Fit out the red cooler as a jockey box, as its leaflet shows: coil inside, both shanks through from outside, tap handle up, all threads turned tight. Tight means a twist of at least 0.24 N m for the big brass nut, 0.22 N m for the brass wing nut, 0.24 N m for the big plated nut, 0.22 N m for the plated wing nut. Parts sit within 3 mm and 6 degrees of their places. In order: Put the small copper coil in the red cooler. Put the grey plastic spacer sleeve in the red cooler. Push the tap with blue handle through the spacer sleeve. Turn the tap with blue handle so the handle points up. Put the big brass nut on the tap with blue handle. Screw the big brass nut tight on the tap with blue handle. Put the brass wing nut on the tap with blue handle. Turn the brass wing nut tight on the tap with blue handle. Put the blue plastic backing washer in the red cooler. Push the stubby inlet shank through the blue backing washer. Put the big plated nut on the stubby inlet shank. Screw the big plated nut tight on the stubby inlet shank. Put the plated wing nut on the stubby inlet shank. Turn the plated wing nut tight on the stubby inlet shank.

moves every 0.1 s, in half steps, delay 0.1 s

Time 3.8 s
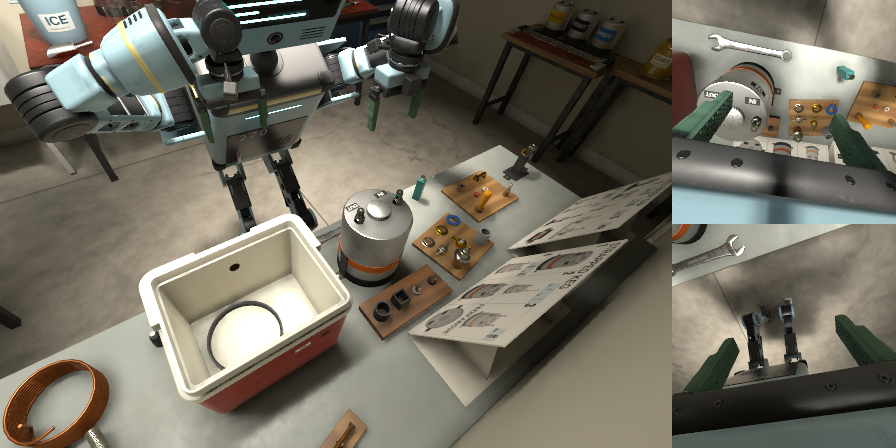C549 R452613408499600500414500449110e386583379 L539609422499600499586501551110e571581487

hold
R500496500e508506493 L500496500e504506495
R499486502e522516481 L499484502e508514483
R499472502e532516477 L499472502e510512477
R500460500e534506481 L500460500e505498476
R500450500498500499500e531492488 L500448500498500499500e499482482
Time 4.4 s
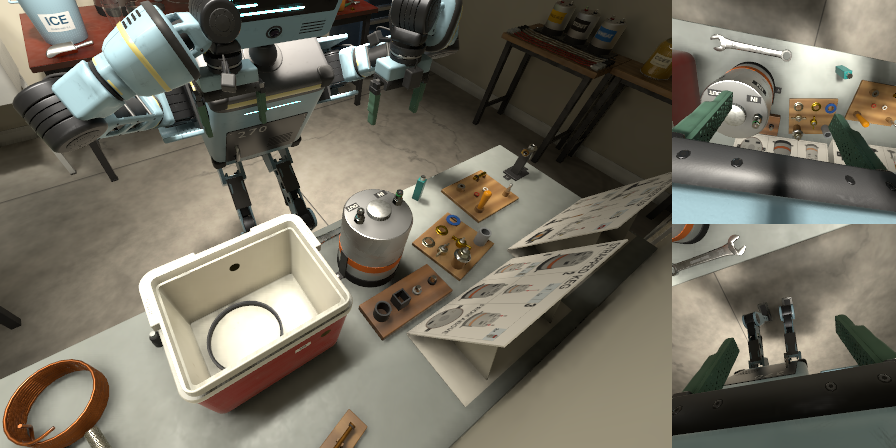C549 R452608408500600500414500449110e390585376 L539604423499600499586501551110e573583484

R499444502e518472499 L499444502e493466492
R499450502e506460505 L499450502e493458500
R499456502e498456506 L499456502e493456502
R500460500e495456506 L500458500e495456504
R500456500e497454508 L500456500e493454502
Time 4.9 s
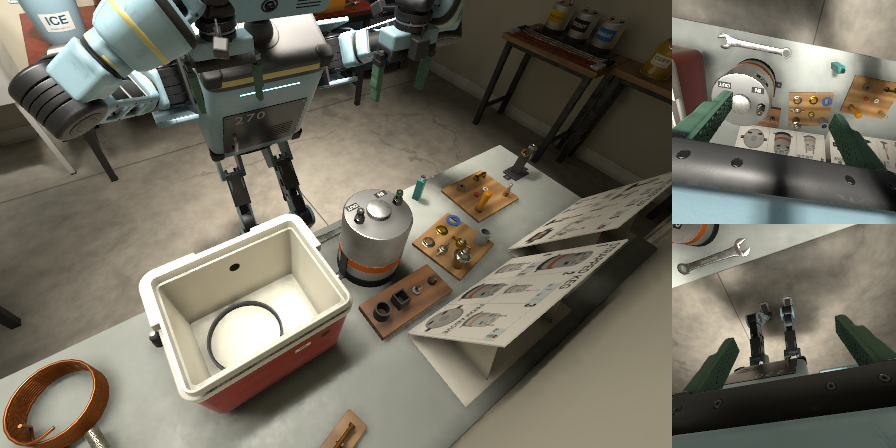C549 R451595408500600499414500449110e393578375 L539590423500600498586501551110e571574483

R500452500e496452509 L500454500e492454504
R502456501e496456509 L500456500e492458504
R502462501e497462508 L500462500e495462504
R500462500e495462506 L500462500e495462504
R500460500e493458510 L500460500e494458505
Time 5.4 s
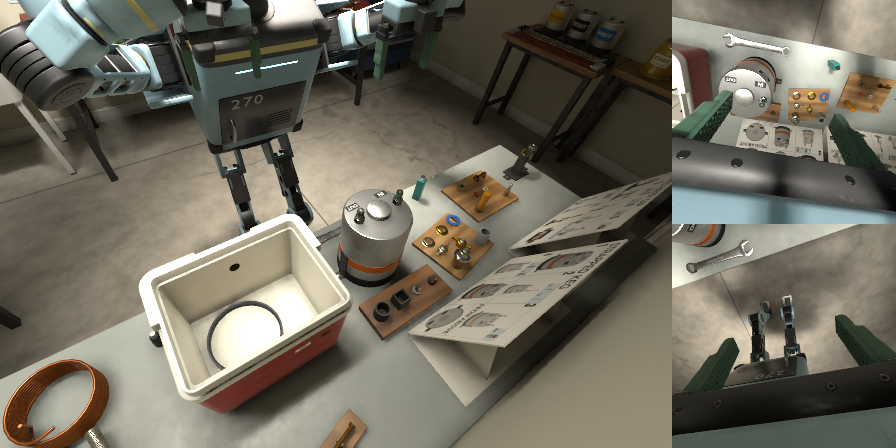C549 R452583408500600499414500449110e392566378 L539579423500600498586501551110e570562484

R501466498e490460510 L501466498e492460507
R502480497e491470508 L500482497e495470506
R501496496502500501500 L501498496502500501500
L502504497
hold
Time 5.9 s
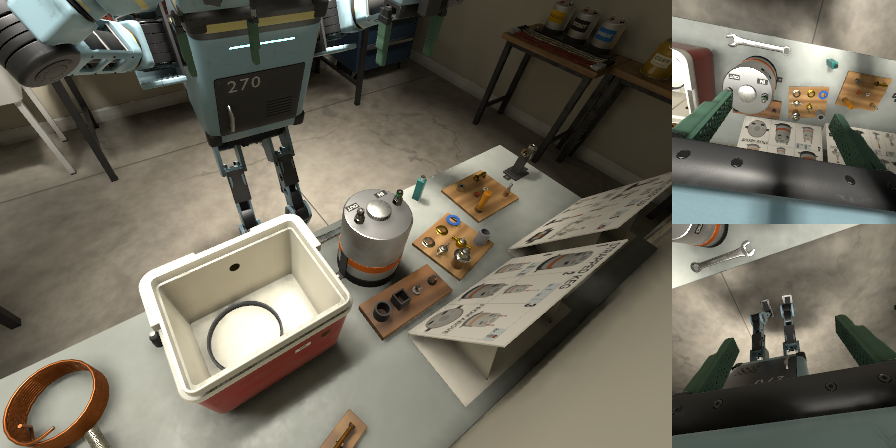C549 R452578408499600500414500449110e390558380 L539573422499600499586501551110e568554485

hold
hold
hold
B506497494
B517490483
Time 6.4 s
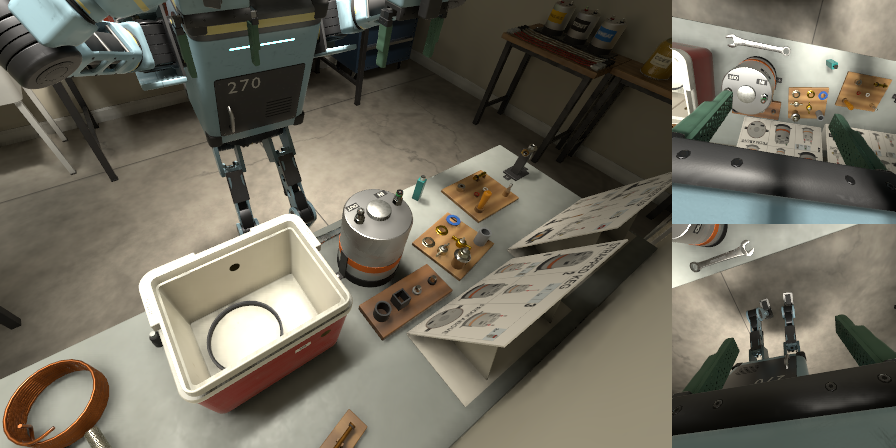C549 R452578408499600500414500449110e391558379 L539573422499600499586501551110e568554485

B531481470
B541475460
B546471454
B546471454
B540475460
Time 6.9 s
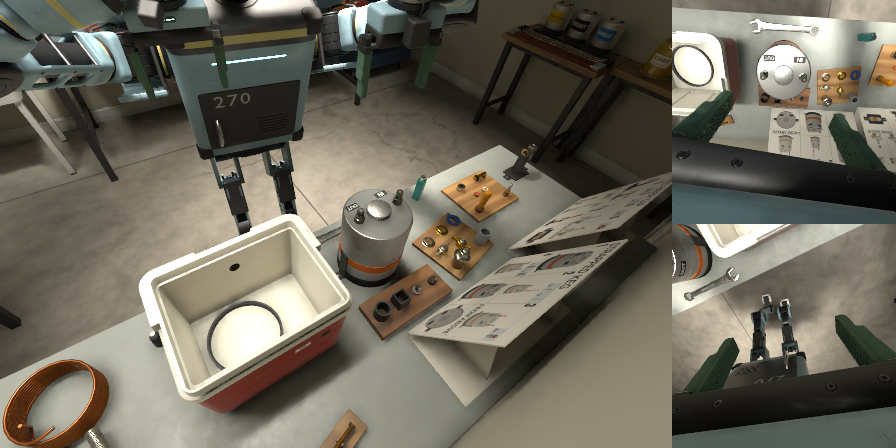C549 R438578384499600500408500461110e376558367 L527574386499600499592501539110e565554450

B531482469
R502498507 B518490482
hold
hold
hold
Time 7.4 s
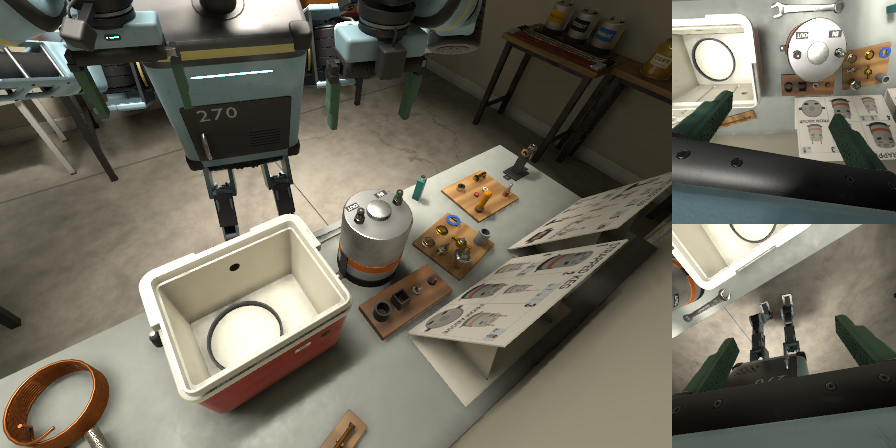C549 R429578371500600501405500468110e363558357 L518573367499600500595501532110e559554422

hold
hold
hold
hold
hold
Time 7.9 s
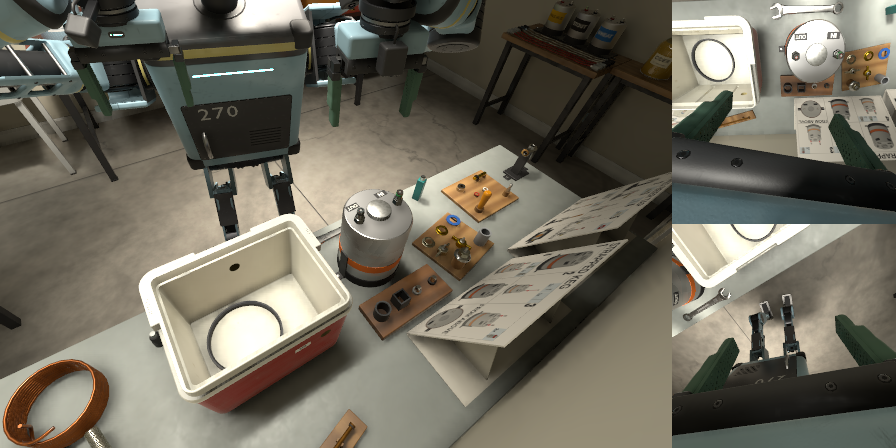C549 R429578372500600500405500468110e364558357 L518573368499600499595501532110e559554423

hold
R500502500503500500500
R502504504507500498500
R506504509509500494500
R508502513512498494500e492502501 L500500500
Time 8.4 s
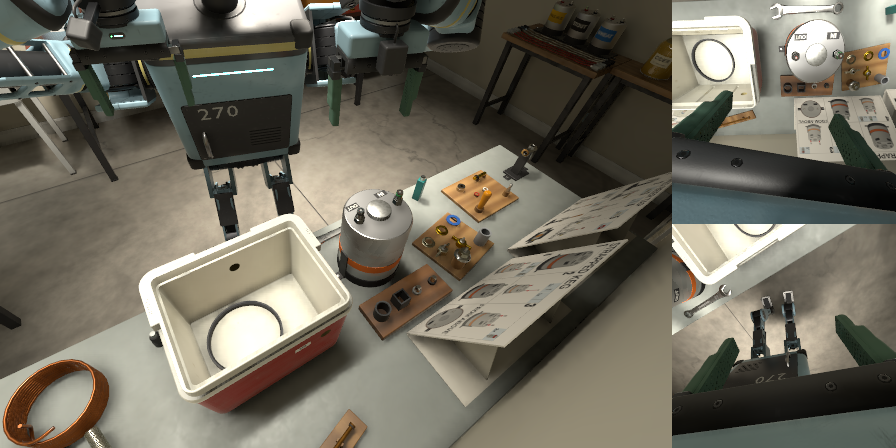C549 R430578373501600503405502468110e363559357 L518573368499600499595501532110e559554423

R507504518518498493500e489504502
R510504520523500490500e483506502
R512502524527500488500e482510501
R515496526531500486500e486514499
R518494529536502482500e481520498
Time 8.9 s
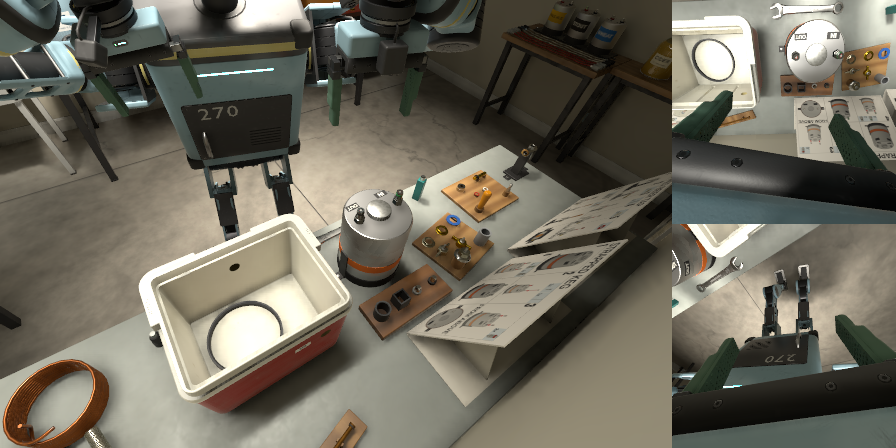C549 R433579378510597523406517469110e360560357 L518573368499600499595501532110e559554423

R520488530538504479500e476520502
R520482530541506478500e472518501
R524474525545508476500e476520502
R527462520549512474500e473524502
R528454513552516471500e469526504
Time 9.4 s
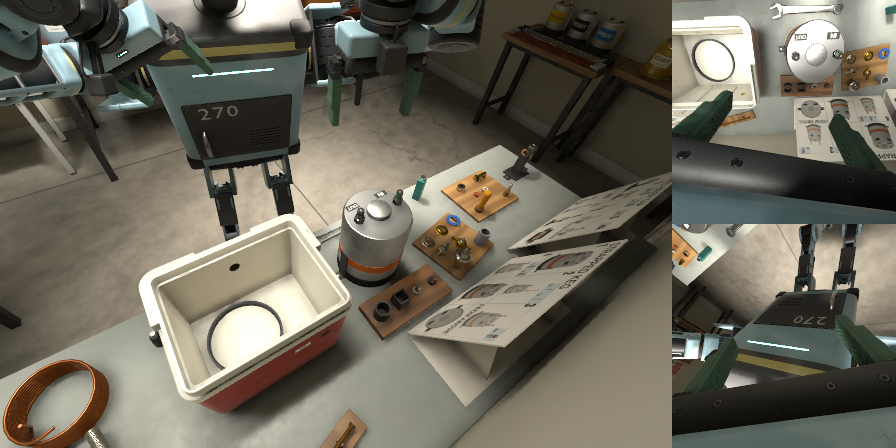C549 R439574386531577556412545486110e354565357 L518573368499600499595501532110e559554423

R529442502554520468500e467524508
R528434486557524468500e466524509
R527426470558530469500e464526511
R526428449563534469500e464530511
R519424424563540469500e461526516
